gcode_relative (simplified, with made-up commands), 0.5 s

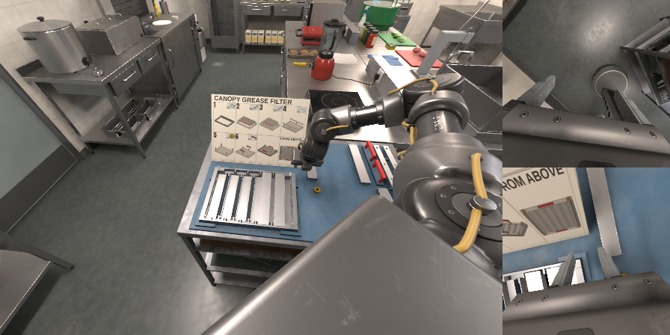R 452 -541 90, 33 -30 -90, -66 -75 1, 43. L 418 475 326, 0 0 -100, 0 -100 0, 110. Base. Head -35 48. Camera 115 -45 699, 55 -38 -74, -57 -82 0

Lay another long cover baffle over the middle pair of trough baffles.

T1 G91 G1 X32.3 Y-91.1 Z-3.7 A-4.3 B-4.9 C0.0 S43.1
